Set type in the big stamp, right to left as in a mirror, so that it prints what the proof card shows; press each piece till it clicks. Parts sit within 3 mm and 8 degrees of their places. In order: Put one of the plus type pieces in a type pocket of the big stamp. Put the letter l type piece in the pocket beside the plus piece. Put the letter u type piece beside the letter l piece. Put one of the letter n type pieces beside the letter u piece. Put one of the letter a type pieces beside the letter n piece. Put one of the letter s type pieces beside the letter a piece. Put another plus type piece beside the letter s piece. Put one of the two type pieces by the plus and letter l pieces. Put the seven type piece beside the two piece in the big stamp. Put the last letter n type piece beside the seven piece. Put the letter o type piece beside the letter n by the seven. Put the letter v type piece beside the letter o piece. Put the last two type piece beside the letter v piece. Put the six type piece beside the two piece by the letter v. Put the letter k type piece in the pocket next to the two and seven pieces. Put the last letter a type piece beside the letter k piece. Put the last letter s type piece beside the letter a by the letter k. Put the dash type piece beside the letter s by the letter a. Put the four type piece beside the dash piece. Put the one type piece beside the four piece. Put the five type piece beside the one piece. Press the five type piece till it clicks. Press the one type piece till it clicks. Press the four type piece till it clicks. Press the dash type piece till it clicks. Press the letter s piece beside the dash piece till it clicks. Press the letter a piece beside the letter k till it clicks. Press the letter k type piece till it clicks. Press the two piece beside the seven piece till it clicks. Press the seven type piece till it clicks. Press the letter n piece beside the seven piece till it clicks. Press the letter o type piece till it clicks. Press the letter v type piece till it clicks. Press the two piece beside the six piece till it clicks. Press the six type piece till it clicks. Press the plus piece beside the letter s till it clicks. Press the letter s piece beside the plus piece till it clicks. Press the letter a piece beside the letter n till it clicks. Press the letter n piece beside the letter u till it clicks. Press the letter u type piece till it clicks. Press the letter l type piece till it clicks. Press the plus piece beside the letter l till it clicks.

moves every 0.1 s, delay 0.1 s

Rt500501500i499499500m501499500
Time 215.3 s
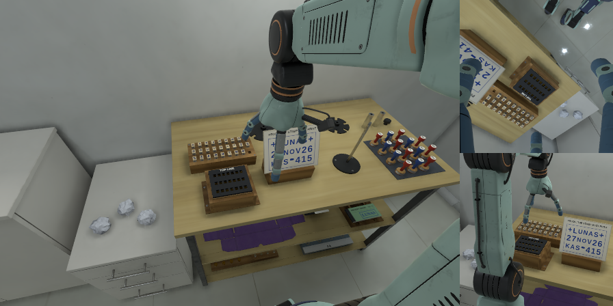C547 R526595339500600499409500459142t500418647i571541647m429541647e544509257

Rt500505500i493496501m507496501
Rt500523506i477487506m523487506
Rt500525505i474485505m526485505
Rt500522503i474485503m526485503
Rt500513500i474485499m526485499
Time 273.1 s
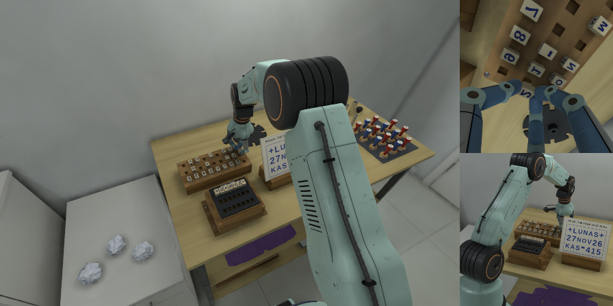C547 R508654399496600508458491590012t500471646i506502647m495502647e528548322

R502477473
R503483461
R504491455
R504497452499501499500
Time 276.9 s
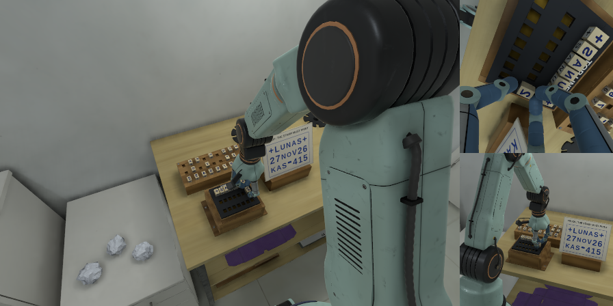C547 R513652351497600506458494591018t500465646i507503646m493503646e532522294

R496487505
R492488513
R485493526501500500500
R478498535
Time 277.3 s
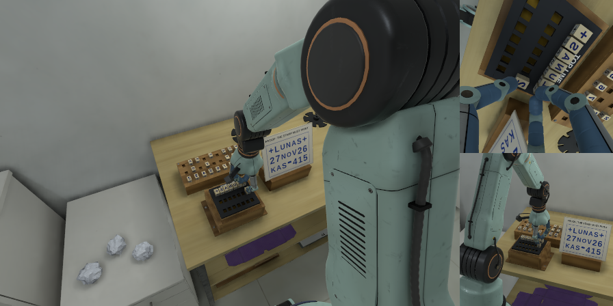C547 R511647354497600506459494591018t500465646i507503646m493503646e532521293

R475500540
R475501540501500501500
R476506539
R478512536
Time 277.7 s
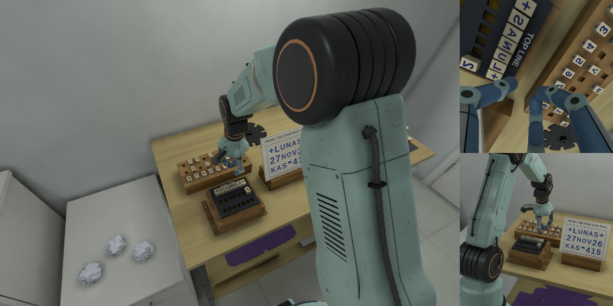C547 R500646370497600506459493591018t500465646i507503646m493503646e527529303

R484520527
R491524516502500500500
R496522507t500499500
R498516501501500501500
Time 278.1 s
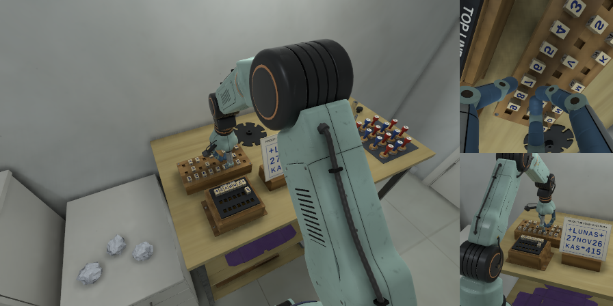C547 R493654382497600507459492591018t500465646i507503646m493503646e522539313

R500511499
R500507500
hold
hold
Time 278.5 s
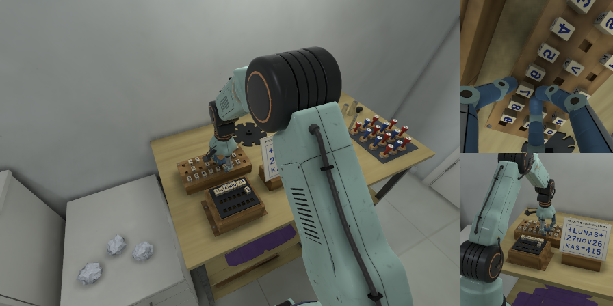C547 R493660383496600508459491591019t500464646i507503646m493503646e521542315

hold
R501500499t500505500i497499500m503499500
R501501498500499500500
Rt500505500
Rt500505500m503499499
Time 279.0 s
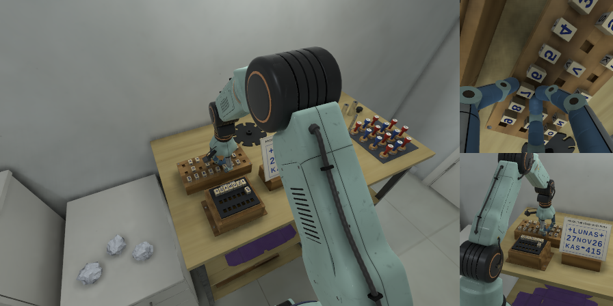C547 R493660382496600508458491590016t500467646i507503647m493503647e521542315

Rt500501500
R500499500t500503499i493497496m507497496
R500497500t500507497i489494493m511494493
R500495500t500509497i487493492m513493492
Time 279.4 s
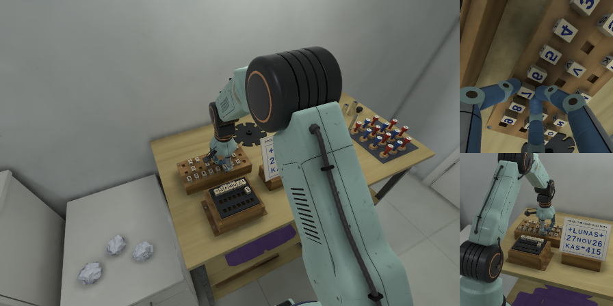C547 R493660382496600508458491590014t500469647i506503647m494503647e521542315

R500490500
R501485499
R503478494
R506474488
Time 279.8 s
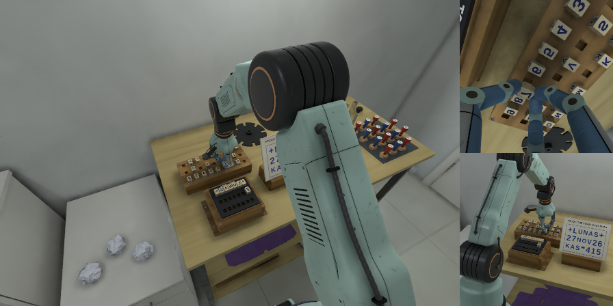C547 R493654382496600508458491590012t500470646i506502647m494502647e521539313

R511477476
R516483467
R518491462499501500500
R519497460
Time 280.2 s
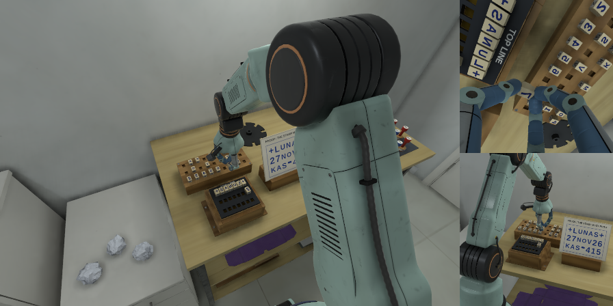C547 R499645371496600509458490590012t500470646i506502647m494502647e526529304

R520500459
R519501461499500499500
R514506470
R509511480
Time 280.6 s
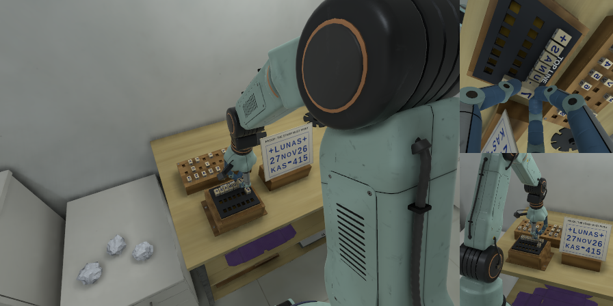C547 R508646352496600508459491591012t500470646i506502647m494502647e531520291

R504511491
R501507498499500500500
R500503500
R500501500
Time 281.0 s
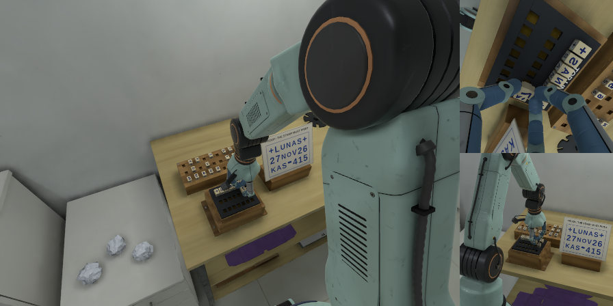C547 R509649349496600507459492591012t500470646i506502647m494502647e531521292

hold
hold
R500503501499500500500
R501505501498500500500
R501505501498500499500
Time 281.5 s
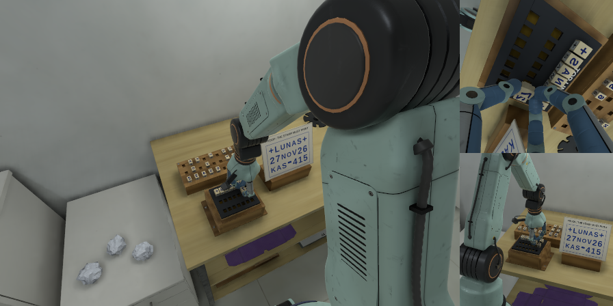C547 R509650350496600506459493591012t500470646i506502647m494502647e531521293

R500504500
R500503500
R500502500
hold
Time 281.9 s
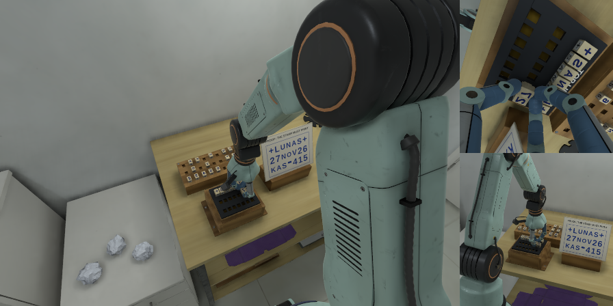C547 R509652350497600505458495591012t500470646i506502647m494502647e530522294

hold
hold
Rt500494500i501501500m500502500
Rt500495500
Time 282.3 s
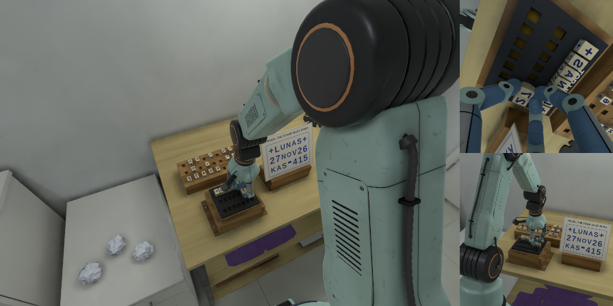C547 R509652350497600505459495591012t500470646i506502647m494502647e530522295

Rt500495500
Ri499501499m501501499
hold
Ri498500499m501500499
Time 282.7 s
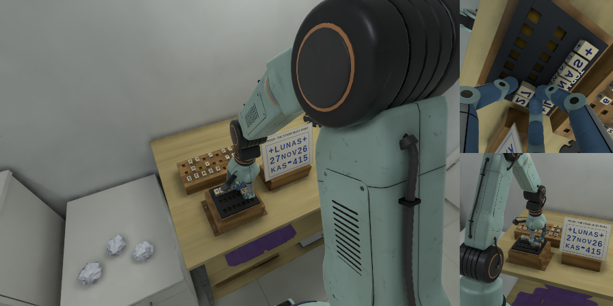C547 R509652350497600505459495591018t500465646i507503647m493503647e530522295

Ri498500499
hold
hold
R500495500
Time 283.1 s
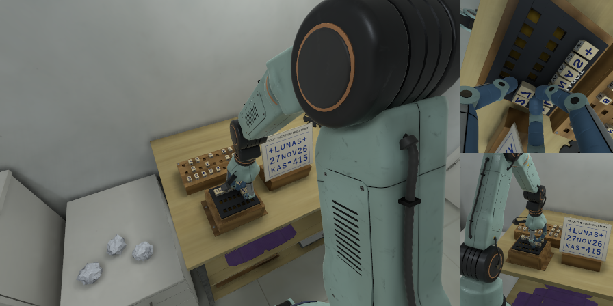C547 R509652350497600505459495591018t500464646i507503646m493503646e530522295

R500489501
R498486506
R495488514
R491493528501500500500
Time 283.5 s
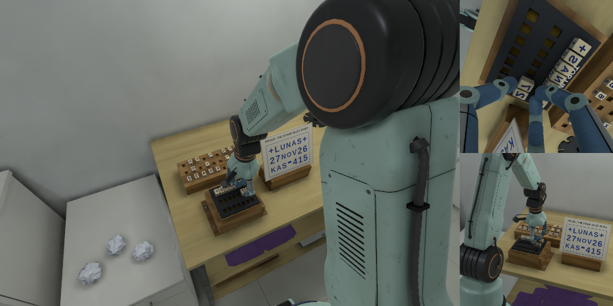C547 R508647352497600505459495591018t500464646i507503646m493503646e531521293

R487498539
R486500543
R486500543501500501500
R486500543
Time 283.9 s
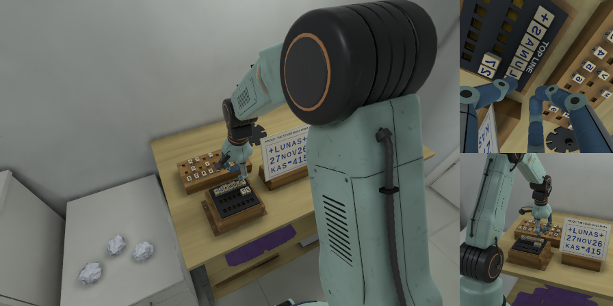C547 R504646366497600505459494591018t500464646i507503646m493503646e528526301

R486500544
R486500543501500500500
R486501543502500500500
R486506542
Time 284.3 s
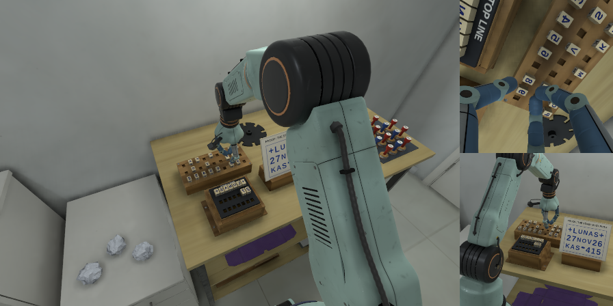C547 R497646385497600506458494591018t500464646i507503646m493503646e524537312

R487512539
R491519529
R494524518
R497522508502500501500
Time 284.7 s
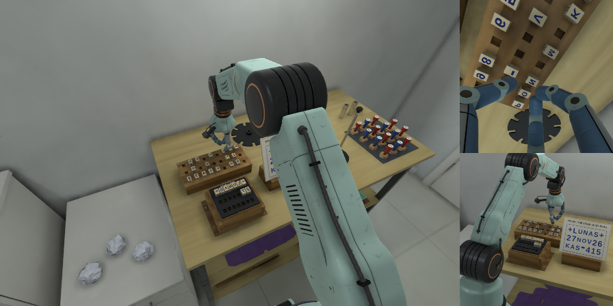C547 R492651401497600506458493591018t500464646i507503646m493503646e521552323

R499516502
R500510500501500500500
R500507500
hold
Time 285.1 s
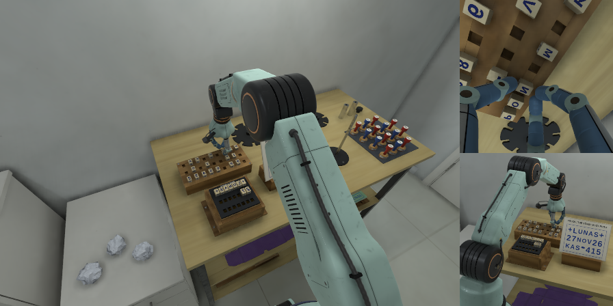C547 R491659403496600508459491591018t500464646i507503646m493503646e520556326

hold
hold
R501501498t500504500i497499500m503499500
R501501497
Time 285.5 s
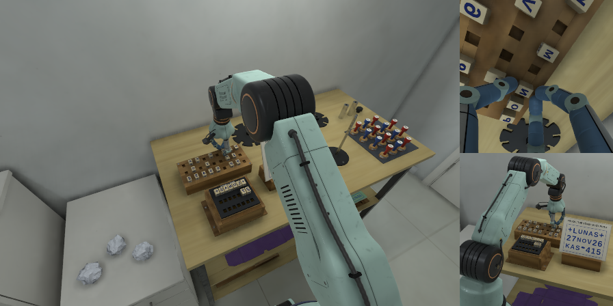C547 R491660403496600508459491591018t500465646i507503646m493503646e519556326

Rt500504500
R500500499t500504501
Rt500501500i495498497m505498497
R500499500t500504499i491496495m509496495
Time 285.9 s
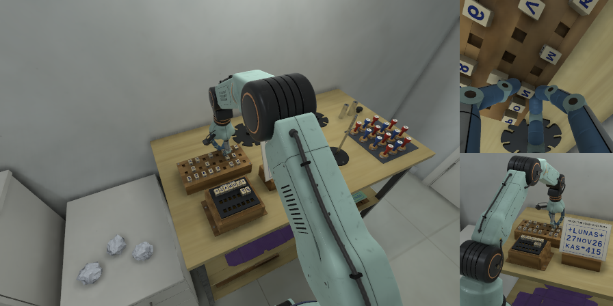C547 R491660403496600508459491591015t500469646i507503647m493503647e520556325

R500498500t500507497i487493492m513493492
R500495500
R500490500t500508497i487494492m513494492
R500485499
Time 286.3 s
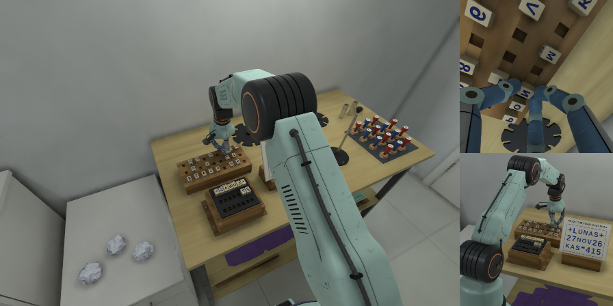C547 R491659402496600508459491591012t500470646i506502647m494502647e520555325

R502478494
R504473487
R506476474
R509483463499500500500
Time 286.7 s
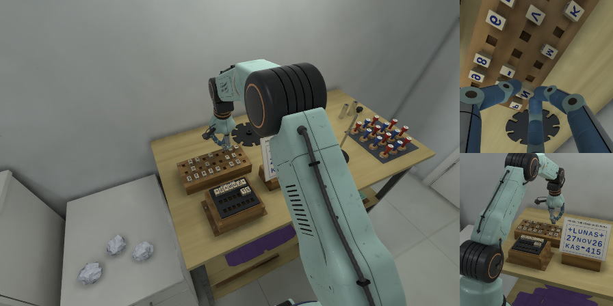C547 R492650400496600508459491591012t500470646i506502647m494502647e521549321

R510491459
R511497457
R511500456
R511500456
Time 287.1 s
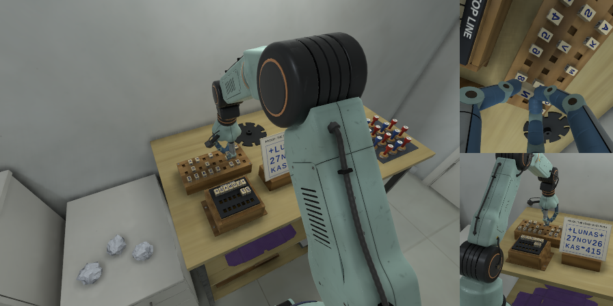C547 R496645382496600508459491591012t500470646i506502647m494502647e525534309

R511500456
R511500456
R511500456
R510502458
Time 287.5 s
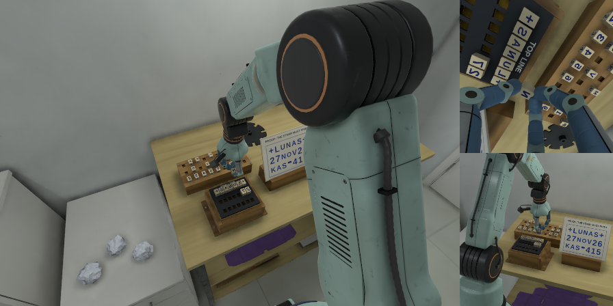C547 R502645363496600508459491591012t500470646i506502647m494502647e528524297

R508507467498500500500
R505511480
R502510491
R500507497
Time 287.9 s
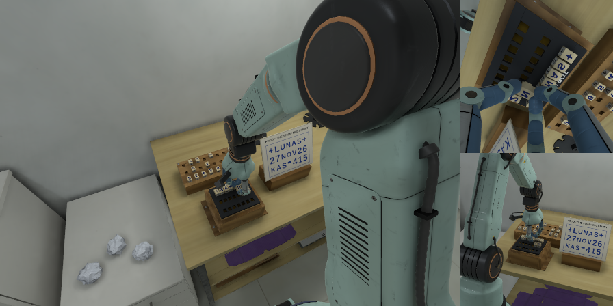C547 R505648348496600507459492591012t500470646i506502647m494502647e530520291

hold
R500501500
hold
hold
R500503501499499496500
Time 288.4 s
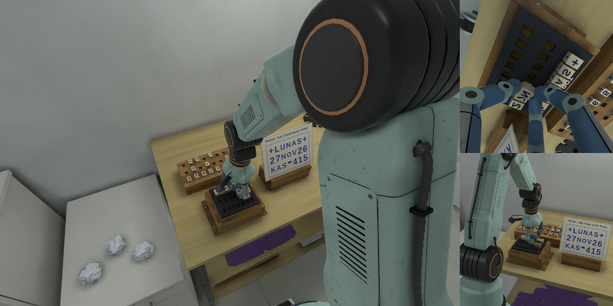C547 R505650348496600507459493591012t500470646i506502647m494502647e530521291

R499505502498497492500
R499505502498498494500
R499504500
R500503499
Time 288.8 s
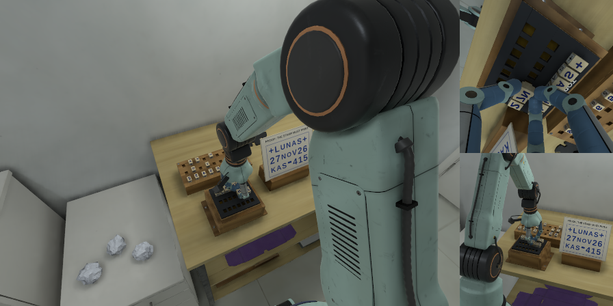C547 R505651348504600504456498590012t500470646i506502647m494502647e527523294

R500502500
hold
R500501500
Ri487494493
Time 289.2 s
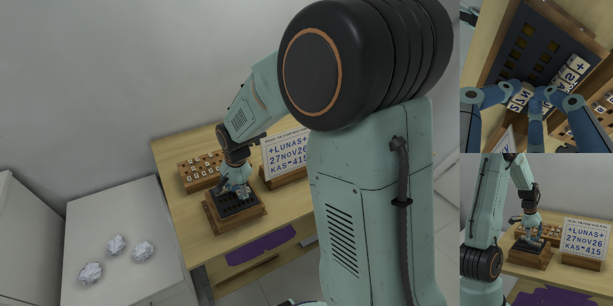C547 R505652348504600504456498590012t500470646i505502646m494502647e527523294

hold
hold
hold
Rt500503499i491496495m510496495
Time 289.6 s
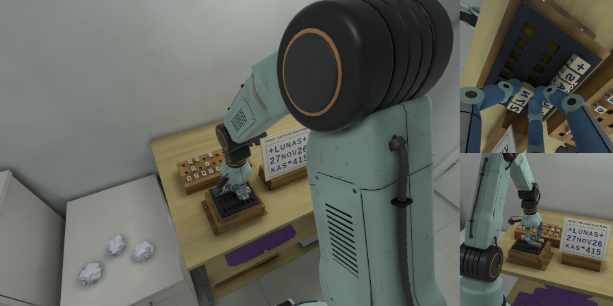C547 R505652348504600504456498590012t500470646i505502647m494502647e527523294

Rt500497500i502502500m500502500
Rt500495500
Ri501502500m500502500
Rt500498500i499501499m501501499
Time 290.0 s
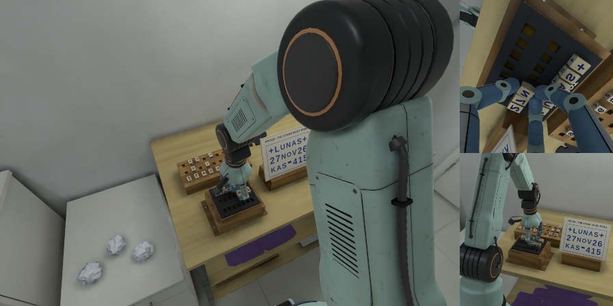C547 R505652348504600504456498590017t500466646i507502647m494503647e527523294

Rt500502500i498502499m500502499
Rt500503500i497504499
Ri496503499m501501499
Ri496503498m502500499
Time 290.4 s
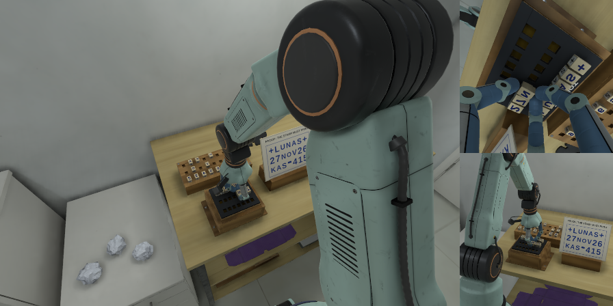C547 R505652348504600504456498590016t500468646i507504646m493504646e527523294

Ri496502498
Ri496501498
Rt500499500i498500499
Rt500498500i499499500
Rt500497500
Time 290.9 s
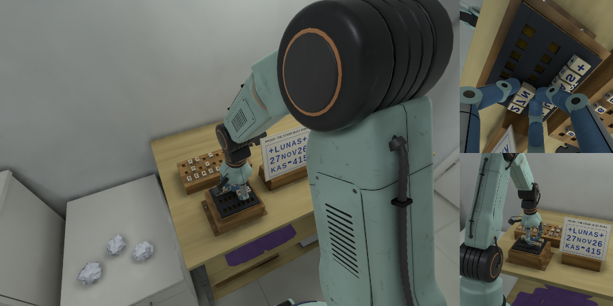C547 R505652348504600504456498590016t500468646i506504645m492504646e527523294

Rt500497501i499500500
Ri499500500
hold
hold
